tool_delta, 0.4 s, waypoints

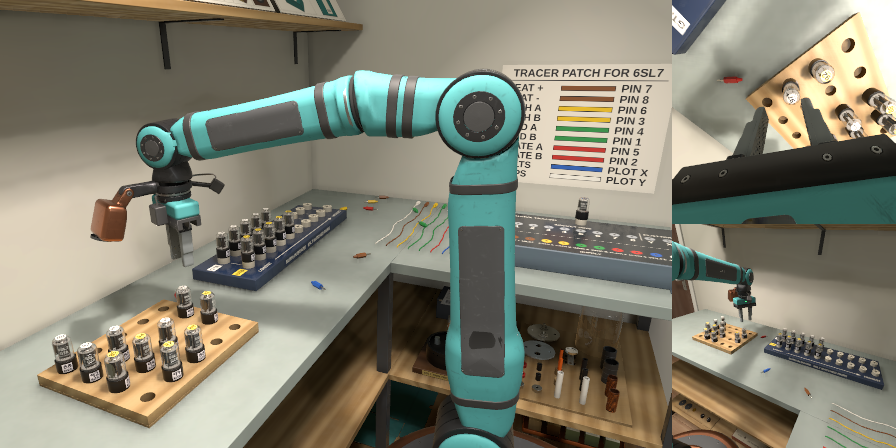R -311 370 892, 0 100 1, 67 0 -75, 42. Base. Camera 514, 0 33 95, 100 2 0

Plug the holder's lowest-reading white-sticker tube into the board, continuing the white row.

R360564521500499500500 B500500500
